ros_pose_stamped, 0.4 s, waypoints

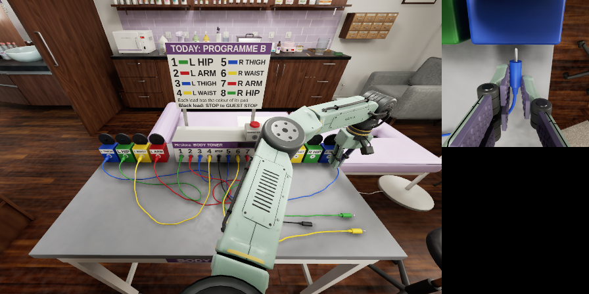R 710 -462 55, 3 0 -100, -1 -100 0, 12. Base. Head 0 39. Camera 242 0 512, 78 0 -63, 0 -100 0
pose: {position: {x: 0.7101, y: -0.4621, z: 0.0547}, orientation: {x: -1.000, y: 0.004, z: -0.014, w: 0.000}}
gripper: {position: 0.0118}
base: {forward: 0.0000, left: 0.0000, turn_left: 0.000}
head: {pan: -0.001, tilt: 0.680}

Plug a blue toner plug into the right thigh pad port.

pose: {position: {x: 0.7236, y: -0.4619, z: 0.0549}, orientation: {x: -1.000, y: 0.004, z: -0.014, w: 0.000}}
gripper: {position: 0.0000}
